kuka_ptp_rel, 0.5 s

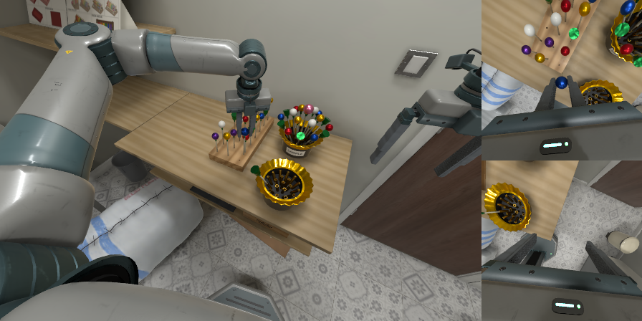R joints 122 53 -107 118 111 -89 62, 504 -281 327, 0 0 -100, 0 -100 0, 128. L joints 102 32 -99 105 90 -87 98, 618 149 233, 14 9 -99, 42 -91 -2, 29. Torso joints 771. Base. Camera 132 22 644, 64 19 -75, 28 -96 0

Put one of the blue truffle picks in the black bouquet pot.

L: PTP_REL {A1 4.18, A2 -10.38, A3 0.39, A4 13.99, A5 -3.42, A6 -2.76, A7 9.11}
L: GRIP(28.5)
